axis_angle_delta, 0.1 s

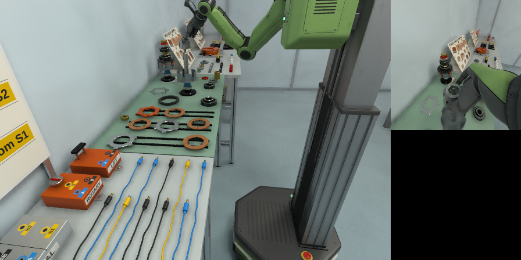R 552 -379 1092, 50 9 -86, 14 -99 -2, 28, tips 17 17 125, 16 76 125, 6 45 63, -10 43 55. Base. Camera 273 865 1303, 17 -84 -51, -98 -17 -4

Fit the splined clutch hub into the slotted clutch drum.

position: -0.1 0.1 -1.6; rotation: 0.97 0.24 0.00 0.5; gripper: 1.3; thumb: 0.5 4.0 -1.4; index: 0.5 -4.2 -1.6; middle: 0.0 0.0 0.0; ring: 0.0 -0.1 0.1
base: 0.0 0.0 0.0
